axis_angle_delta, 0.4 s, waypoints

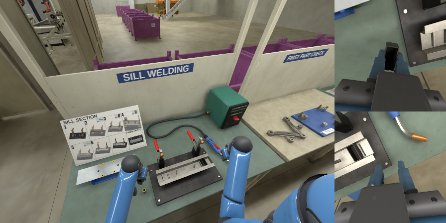R 431 -418 198, 24 -13 -96, -9 -99 12, 32. L 432 74 146, 14 -4 -99, -31 -95 0, 23. Base. Camera 113 -15 887, 74 -14 -66, -18 -98 0

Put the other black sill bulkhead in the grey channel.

right position: 0.0 0.0 0.0
left position: 0.7 -11.6 -0.4; rotation: -0.01 -0.05 1.00 21.3; gripper: 1.2
base: 0.0 0.0 0.0
